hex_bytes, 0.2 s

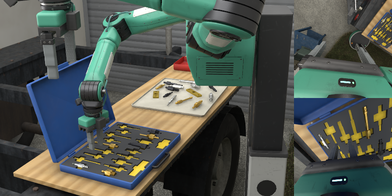R -214 746 1446, -1 100 0, 63 0 78, 33. L -192 277 916, 0 100 0, 15 0 99, 110. Base. Camera 827, -1 37 93, 100 4 0

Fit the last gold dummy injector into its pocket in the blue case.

7F9A5F7F6808809945B40800800800800800800000800800800
